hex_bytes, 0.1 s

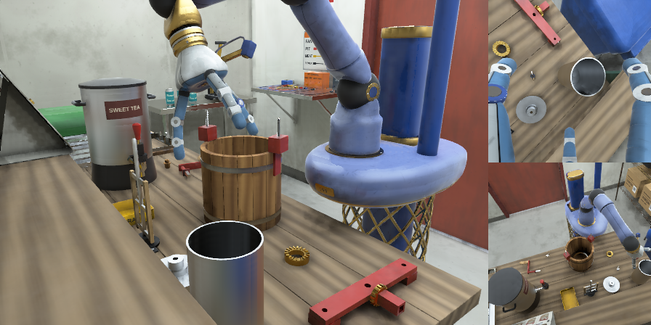R -37 145 600, 34 88 -33, -59 -7 -80, 142, tips 0 -82 147, 71 41 147, -71 41 147. Base. Camera 1266, -1 31 95, 100 2 0

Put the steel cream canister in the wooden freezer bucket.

7FB8138178037EB7FF000800800800800800800800800800800800800
